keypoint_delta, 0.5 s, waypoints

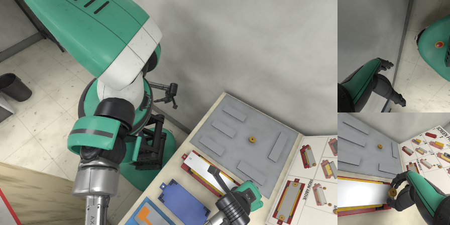R 222 659 49, -1 100 -1, 91 1 41, 36, tips 15 21 124, 24 72 125, 6 72 125, -10 40 65, -22 40 58. L -94 969 665, -80 60 9, -57 -69 -44, 96, tips 15 12 123, 21 -106 124, 4 -106 125, -13 -107 122, -28 -104 102. Base. Camera 1574, -3 86 51, 100 4 0

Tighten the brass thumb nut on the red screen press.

R499499499543501473460500528t500499500i500500500m500500500r500500501l501499502 L500500500 B500500500
